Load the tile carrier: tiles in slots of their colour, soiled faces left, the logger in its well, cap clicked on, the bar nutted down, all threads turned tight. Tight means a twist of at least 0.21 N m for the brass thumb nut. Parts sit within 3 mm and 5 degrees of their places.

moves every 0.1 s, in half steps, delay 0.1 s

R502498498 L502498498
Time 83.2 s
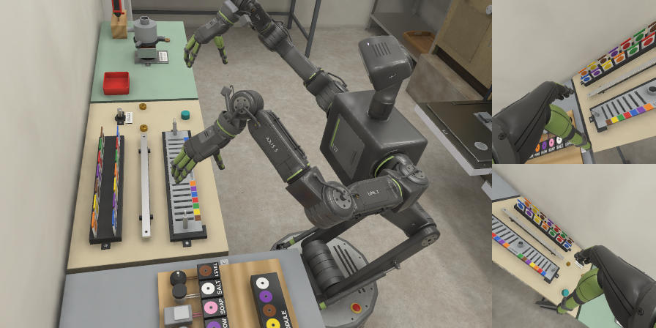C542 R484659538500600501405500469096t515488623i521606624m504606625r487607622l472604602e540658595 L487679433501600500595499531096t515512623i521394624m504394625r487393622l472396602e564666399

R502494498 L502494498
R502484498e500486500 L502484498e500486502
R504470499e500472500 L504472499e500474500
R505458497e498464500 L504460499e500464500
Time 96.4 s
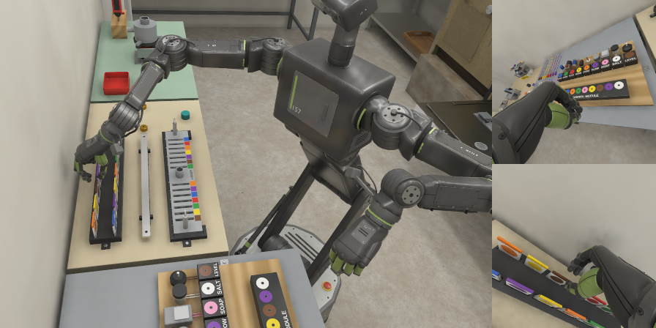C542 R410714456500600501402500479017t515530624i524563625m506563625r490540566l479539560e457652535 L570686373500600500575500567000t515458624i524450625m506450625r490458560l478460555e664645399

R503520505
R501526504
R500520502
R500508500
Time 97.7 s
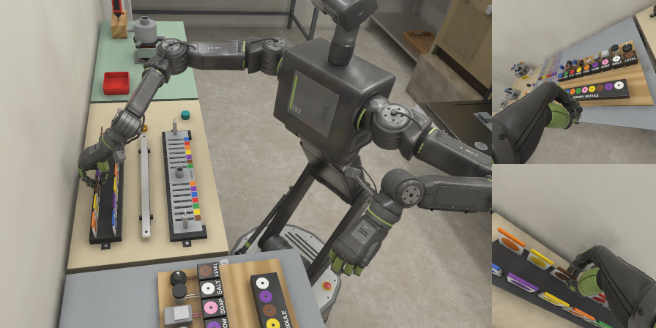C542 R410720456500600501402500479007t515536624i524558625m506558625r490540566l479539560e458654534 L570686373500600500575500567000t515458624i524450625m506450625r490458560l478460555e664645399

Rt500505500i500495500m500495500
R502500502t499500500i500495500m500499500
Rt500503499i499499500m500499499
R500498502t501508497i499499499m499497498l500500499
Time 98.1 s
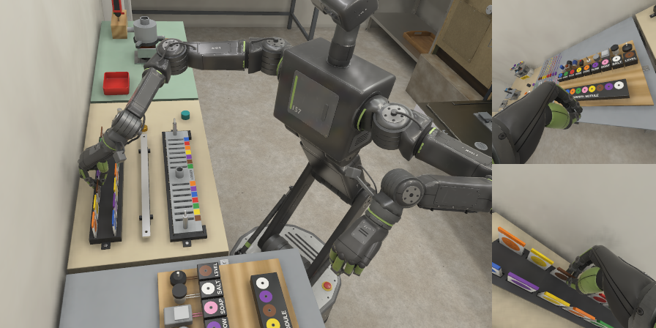C542 R411720456500600501402500479002t515537625i524554626m507554626r490540566l479539560e458655534 L570686373500600500575500567000t515458624i524450625m506450625r490458560l478460555e664645399

R500486502498502500500t501513496i499497498m499495498r500500497l500500497
R500446502498512502500t501514496i499495498m499494498l501500497
R504406501500524502500t501512496m500494497r500500497
R517394497502542500500r500500497l501501498
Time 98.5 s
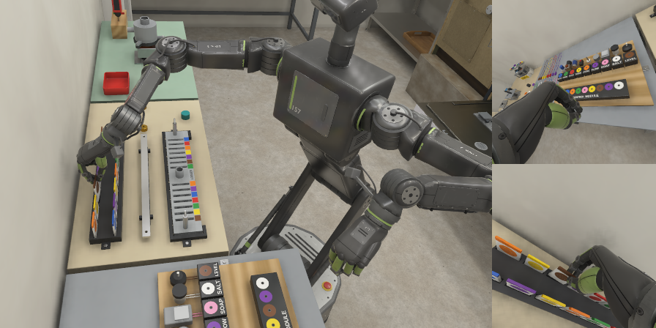C542 R410713456499600500401499486000t515540625i524555626m506554626r490540563l479539557e457653534 L569687373500600500575500567000t515458624i524450625m506450625r490458560l478460555e664645399

R533406490502558500500r500500497l500500498
R563440478502566500500r500500497l500500498
R592478469502568500500r500500497l500500498
R609498462502568500500e525494403
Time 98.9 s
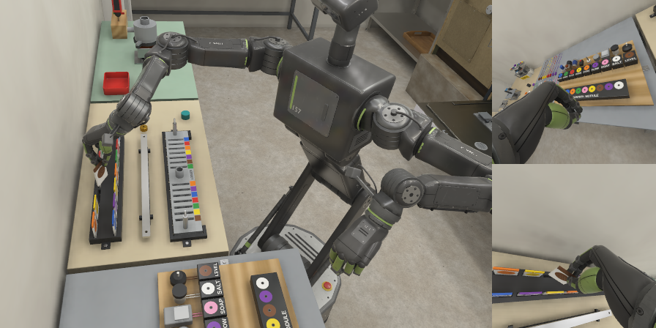C542 R421696453499600501404499529000t515540624i524555626m507554625r491540560l479540554e459644524 L570686373500600500575500567000t515458624i524450625m506450625r490458560l478460555e664645399

R618504462502568500500i499494497r500501498l500501498e535480397
R620504462504568501500e547466395 Le498506498
R617504464504568501500e557466395
R617504464502570500500i498495498r499501499l500501499e564474403
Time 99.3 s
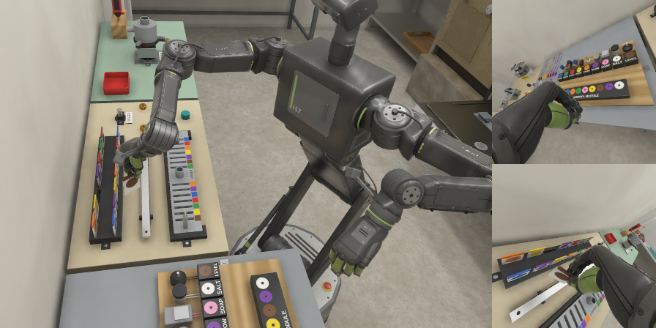C542 R446697445498600503431497572000t515540624i524555625m507554625r491541558l479541552e466640504 L570687373499600500575500567000t515458624i524450625m506450625r490458560l478460555e664645399

R617506464502568500500e566488411
R618524470502560500500e557512428
R612544479500550500500r500501499e543528445
R581564494500530500500e527534469
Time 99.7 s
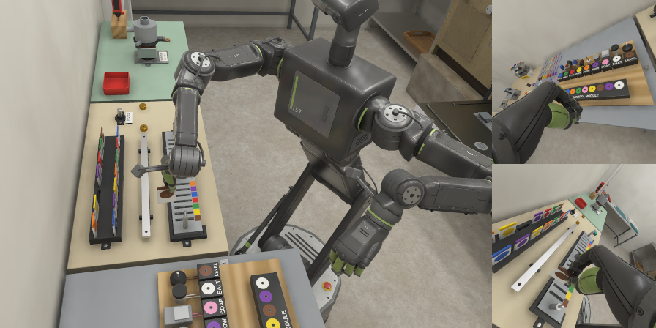C542 R471701437498600505471495596000t515540624i523555625m507554625r490541557l478542552e479638485 L570686373499600500575500567000t515458624i524450625m506450625r490458560l478460555e664646399

R546574505e512542482
R521552508e504532493
R507520505e501520496
R502502502e500512500
